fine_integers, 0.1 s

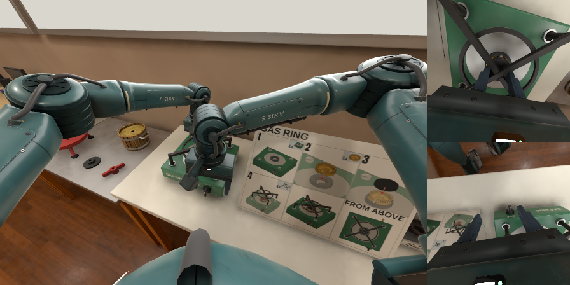R 342 -20 146, 1 0 -100, 31 95 0, 78. L 543 2 124, 0 -1 -100, 44 90 -1, 36. Base. Head -5 40. Camera 115 -7 499, 76 -7 -64, -9 -100 0
34249,-1958,14562,4986,30940,55,7824,54328,152,12433,7168,30545,-108,3647,0,0,0,-870,6969

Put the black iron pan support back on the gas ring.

34202,-1959,14589,4984,30935,58,7824,54313,150,12665,7166,30544,-107,91,-2,-6,0,-860,6943
